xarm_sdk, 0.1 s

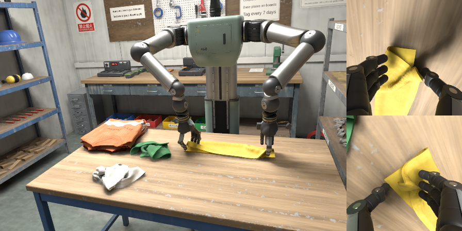R 439 -80 837, -17 11 -98, -84 50 21, 56, tips 0 -37 145, 23 36 147, 0 36 146, -23 36 147. L 442 305 851, -17 -2 -99, 98 8 -17, 64, tips 0 42 145, 23 -40 147, 0 -40 146, -23 -40 147. Base. Camera 1663 291 1449, -89 -33 -33, -32 94 -8
right.set_servo_cartesian([439.3, -80.3, 837.0, 168.1, 0.3, -120.9])
right.set_gripper_position(376)
right.move_thumb(0.0, -37.5, 144.8)
right.move_index(23.0, 35.7, 146.6)
right.move_middle(0.0, 36.0, 146.4)
right.move_ring(-23.0, 36.0, 146.6)
left.set_servo_cartesian([441.9, 304.5, 851.1, -170.2, 0.2, 94.7])
left.set_gripper_position(434)
left.move_thumb(0.0, 41.8, 145.1)
left.move_index(23.0, -40.1, 146.9)
left.move_middle(0.0, -40.3, 146.4)
left.move_ring(-23.0, -40.0, 147.0)
base.move(0.0, 0.0, 0.0)

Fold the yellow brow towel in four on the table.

right.set_servo_cartesian([439.3, -80.2, 837.0, 168.1, 0.3, -120.9])
right.set_gripper_position(407)
right.move_thumb(0.0, -39.9, 144.8)
right.move_index(23.0, 38.0, 146.7)
right.move_middle(0.0, 38.3, 146.4)
right.move_ring(-23.0, 38.4, 146.6)
left.set_servo_cartesian([442.9, 305.2, 851.0, -170.2, 0.2, 94.7])
left.set_gripper_position(471)
left.move_thumb(0.0, 45.1, 145.1)
left.move_index(23.0, -42.6, 146.9)
left.move_middle(0.0, -42.6, 146.4)
left.move_ring(-23.0, -43.4, 147.0)
base.move(0.0, 0.1, 0.0)
